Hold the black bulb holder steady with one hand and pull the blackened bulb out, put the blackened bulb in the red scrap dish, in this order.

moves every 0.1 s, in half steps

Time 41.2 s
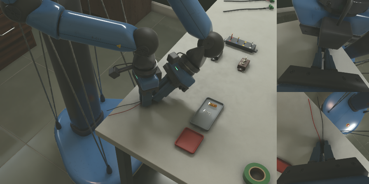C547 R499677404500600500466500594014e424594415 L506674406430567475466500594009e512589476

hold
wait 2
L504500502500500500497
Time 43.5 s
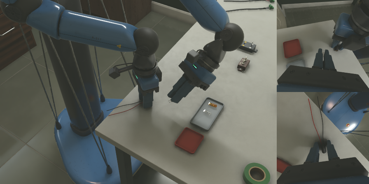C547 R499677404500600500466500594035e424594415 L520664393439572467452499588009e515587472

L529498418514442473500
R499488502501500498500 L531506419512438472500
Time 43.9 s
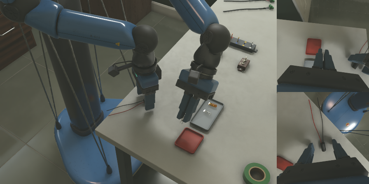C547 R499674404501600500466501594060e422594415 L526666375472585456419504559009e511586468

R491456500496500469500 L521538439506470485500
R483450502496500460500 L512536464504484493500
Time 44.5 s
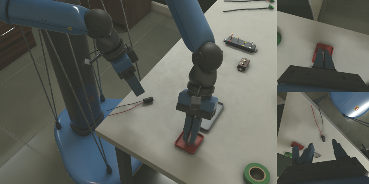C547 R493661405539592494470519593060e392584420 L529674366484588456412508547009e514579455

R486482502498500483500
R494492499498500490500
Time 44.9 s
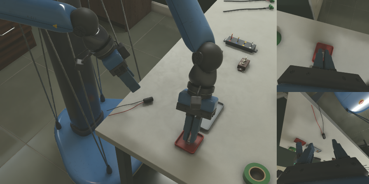C547 R491657405550586493472524593060e387581420 L529674366484588456412508547009e514579455

hold
L499498502500500500512
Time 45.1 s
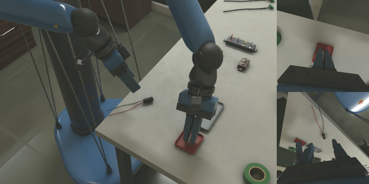C547 R491657405550587493472524593060e387581420 L529674366484588456412508547009e514579455

hold
L500500500
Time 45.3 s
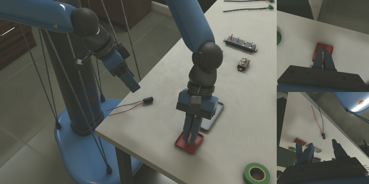C547 R491657405550587493472524593060e387581420 L529674366484588456412508547010e514579455

hold
L500498500
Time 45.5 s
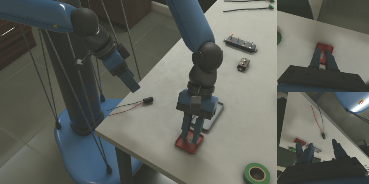C547 R491657405549587493472524593060e387581420 L529674366484588456412508547021e514579455

L500490500
L499478502498500499500
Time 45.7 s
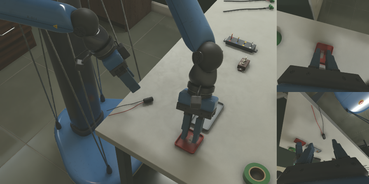C547 R491657405549587493472524593060e387581420 L529673366484588456412508547021e513579456

L498456504492500498500
L498440508486500497500
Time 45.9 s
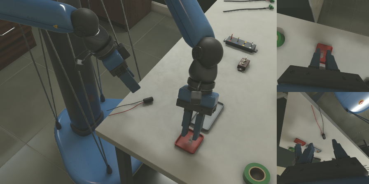C547 R491657405549587493472524593060e387581420 L529670366485588455412509547021e511583461

L497430514478500495500
L492426523471500492500
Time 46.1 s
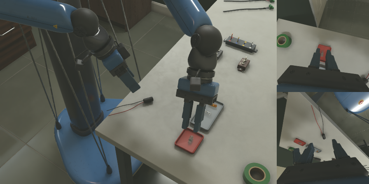C547 R491657405549587493472524593060e387581420 L529663367486585449412513546021e508588470

L489432530471500492500
L491444531474500493500
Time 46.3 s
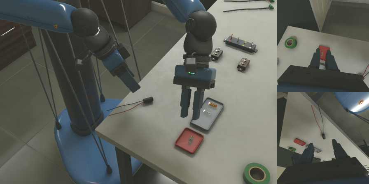C547 R491657405549587493472524593060e387581420 L528653371490578438413523543021e504591480

L494462524480500494500
L496480516488500498500
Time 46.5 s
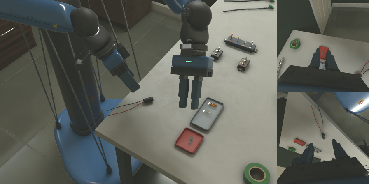C547 R491657405550587493472524593060e387581420 L527648374491573432413528541021e501593487

L499492506494500499500
hold
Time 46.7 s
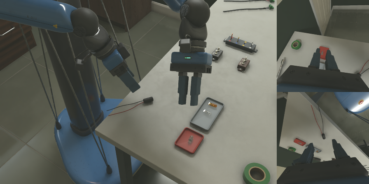C547 R491657405550587493472524593060e387581420 L527647375491571430414529541021e501593489

L498500499
hold
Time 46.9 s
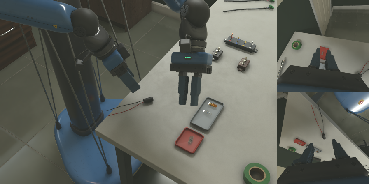C547 R491657405549587493472524593060e387581420 L527647375492571430414530541021e501593489

hold
hold
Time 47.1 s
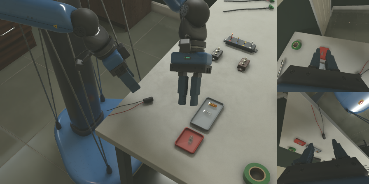C547 R491657405549587493472524593060e387581420 L527647375492571430414530541021e501593489

hold
hold
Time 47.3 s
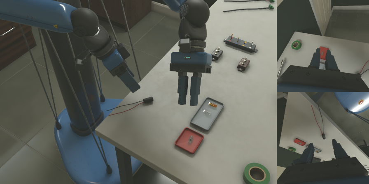C547 R491657405549587493472524593060e387581420 L527647375492571430414530540021e501593489

hold
hold
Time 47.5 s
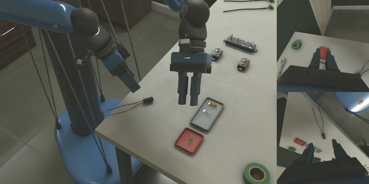C547 R491657405549587493472524593060e387581420 L527647375492571430414530541021e501593489

hold
hold
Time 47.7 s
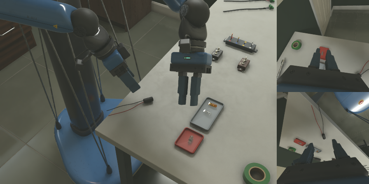C547 R491657405549587493472524593060e387581420 L527647375492571430414530541021e501593489

hold
hold
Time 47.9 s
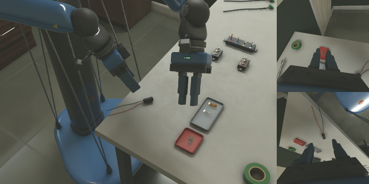C547 R491657405549587493472524593060e387581420 L527647375492571430414530541021e501593489

done
